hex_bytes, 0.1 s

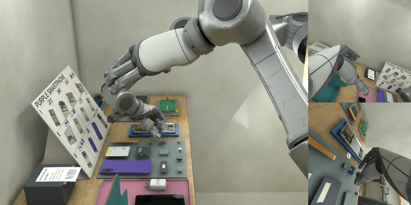R 3 611 1235, 53 83 -15, 30 -3 95, 4, tips 17 36 122, 19 66 124, 6 47 80, -10 43 71. L -38 212 720, -33 62 71, 89 -5 46, 104, tips 9 10 133, 25 -112 135, 7 -113 135, -11 -113 131. Base. Camera 653, -1 36 93, 100 4 0

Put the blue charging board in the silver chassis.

80780480A8227E1831F64800800800800800800800800800800800800800800800800800800000800800800800800800800800800800800800800800800
